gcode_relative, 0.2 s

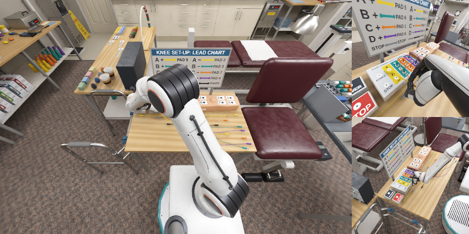R 616 299 142, 34 16 -92, 43 -90 0, 0, tips 25 58 154, 27 73 157, 10 64 89, -15 61 79, -31 59 72. Base. Head 0 54. Camera 14 158 864, 58 0 -81, 0 -100 0

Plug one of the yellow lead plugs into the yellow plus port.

G91 G1 X-11.6 Y-3.7 Z18.4 A-0.1 B0.0 C8.0 S0.0
